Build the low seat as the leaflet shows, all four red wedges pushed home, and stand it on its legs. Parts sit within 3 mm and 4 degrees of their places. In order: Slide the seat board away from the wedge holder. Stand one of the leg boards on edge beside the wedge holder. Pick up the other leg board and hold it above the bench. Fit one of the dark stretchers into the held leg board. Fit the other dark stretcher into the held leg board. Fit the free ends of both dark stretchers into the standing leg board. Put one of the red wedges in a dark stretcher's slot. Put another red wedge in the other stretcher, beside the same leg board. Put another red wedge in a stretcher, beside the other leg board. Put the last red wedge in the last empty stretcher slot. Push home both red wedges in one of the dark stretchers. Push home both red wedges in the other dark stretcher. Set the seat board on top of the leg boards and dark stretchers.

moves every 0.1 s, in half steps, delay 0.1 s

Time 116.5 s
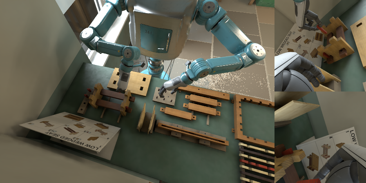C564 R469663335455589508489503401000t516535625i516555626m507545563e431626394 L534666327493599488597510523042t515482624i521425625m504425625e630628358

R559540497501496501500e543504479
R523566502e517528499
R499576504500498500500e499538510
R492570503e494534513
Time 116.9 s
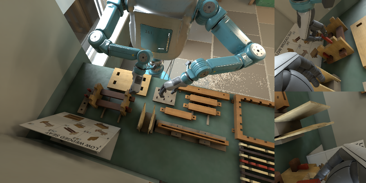C564 R482670334454588508492504400000t516535625i516555626m507545563e441627389 L534666328493599488597510523042t515482624i521425625m504425625e630629358

R492554503
R493536502
R494520500t499509497
hold
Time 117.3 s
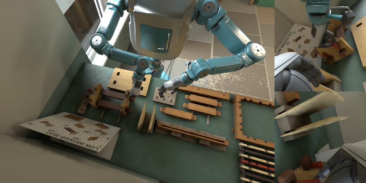C564 R481682335454588507493504400000t516535625i516555626m507545563e441633391 L534666328493599488597510523042t515482624i521425625m504425625e630628358

hold
hold
R499502501494512500500
R499504501490524499500
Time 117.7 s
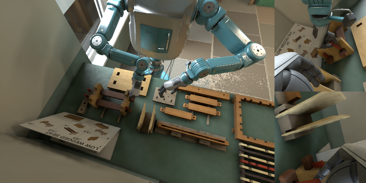C564 R481683335454588507493504400000t515535624i516555626m507545563e440634391 L534666328493599488597510523042t515482624i521425625m504425625e630628358

R499504501490524499500
R500502500492516500500
hold
hold
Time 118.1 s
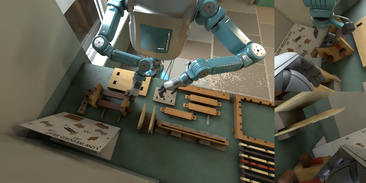C564 R480684335455589508478497402000t515535624i516555626m507545563e443636391 L534666328493599488597510523042t515482624i521425625m504425625e630628358

R497504500497506500500
R497506500494510500500
R499510501
R500512500497502500500
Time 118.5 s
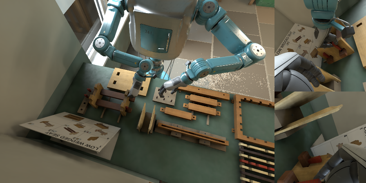C564 R480685335455589508473495404000t515535624i516555626m507545563e444637391 L534666328493599488597510523042t515482624i521425625m504425625e630628358

R500512500
R500512500
R500508500
R500506500
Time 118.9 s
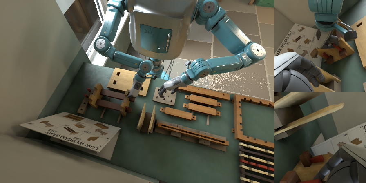C564 R480687335455589507473494404000t514535624i516555626m507545563e444638391 L534666328493599488597510523042t515482624i521425625m504425625e630628358

hold
hold
R500516500501502499500t503511497i502488496
R497528500501504499500t504519493i504480492m500500501
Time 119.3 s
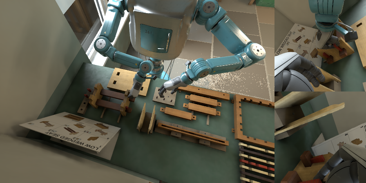C564 R480687335455589507473493404000t514535624i516555626m507545563e445638391 L534666328493599488597510523042t515482624i521425625m504425625e630628358

R497532500t504526489i505473487
R497526500499502499500t504526489
R499518501t504526489m500500499
R499508501501502499500
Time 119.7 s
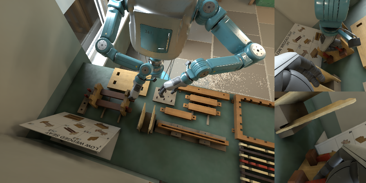C564 R480693335456590508470494405000t514536624i516555626m507545564e446641392 L534666328493599488597510523042t515482624i521425625m504425625e630628358

hold
R500500500500500500500
Rt504524490i504475488e500492497
Rt505522491i504477489
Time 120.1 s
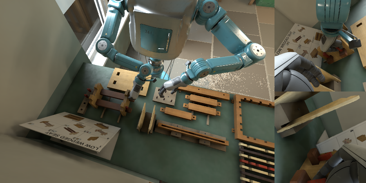C564 R480693335457590509470494405000t514536624i517555626m507545563e446642392 L534666328493599488597510523042t515482624i521425625m504425625e630628358

Rt503516494i502483493
Rt501506498i501494498
Rt499500500i501501500
Rt500499500i501501500
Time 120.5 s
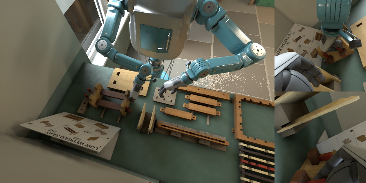C564 R480694335457590508470494405000t514535624i516555626m507545563e446641392 L534666328493599488597510523042t515482624i521425625m504425625e630628359

Rt500499500i500502500
Rt500498500i499502500
Rt500495500i499507500m500500502
Rt501492499i499508499
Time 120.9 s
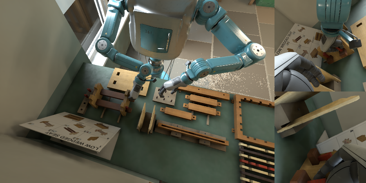C564 R480694335457590508470494405003t514533624i516558626m507545563e446641392 L534666328493599488597510523042t515482624i521425625m504425625e630628359

Rt501495500m500499507
Rt501499500m500499504
Ri499501500m499499507
Rm499500505
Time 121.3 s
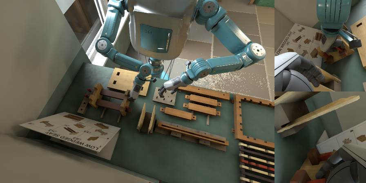C564 R480694335457590508470494405012t515528624i516565625m507544568e446641392 L534666328493599488597510523042t515482624i521425625m504425625e630628359

Rm500500505
Ri500499500m500500502
Rm500500502
R501494499
R511474497
